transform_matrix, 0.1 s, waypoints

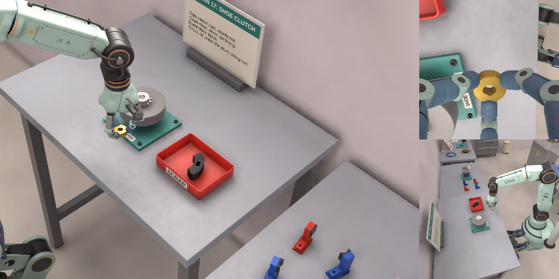R 381 -49 121, 1 1 -100, -93 37 0, 24, tips 0 -19 145, 17 11 146, -19 11 146. Base. Camera 37 -1048 1155, 37 60 -71, 88 -46 6
matrix: -0.367 -0.930 0.007 0.381 -0.930 0.368 0.006 -0.049 -0.008 -0.004 -1.000 0.121; gripper: 0.024; thumb: 0.000 -0.019 0.145; index: 0.017 0.011 0.146; middle: -0.019 0.011 0.146
base: 0.000 0.000 0.000

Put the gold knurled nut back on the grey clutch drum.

matrix: -0.277 -0.961 -0.002 0.410 -0.961 0.277 0.008 -0.019 -0.007 0.004 -1.000 0.147; gripper: 0.036; thumb: 0.000 0.017 0.119; index: -0.027 -0.015 0.101; middle: 0.026 -0.015 0.101
base: -0.001 0.000 0.000
